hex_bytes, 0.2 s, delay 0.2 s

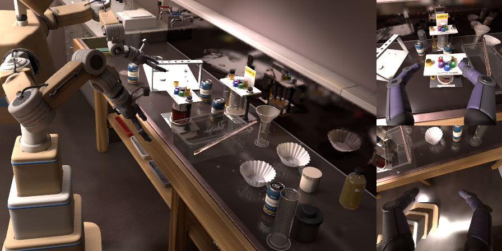R -91 691 1156, 49 82 28, 23 18 -95, 84, tips 0 -51 146, 0 50 146. L -84 747 1820, 81 47 35, 40 0 -92, 80, tips 0 49 146, 0 -48 146. Base. Camera 1059, 3 50 86, 100 -7 0

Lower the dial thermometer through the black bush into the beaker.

done
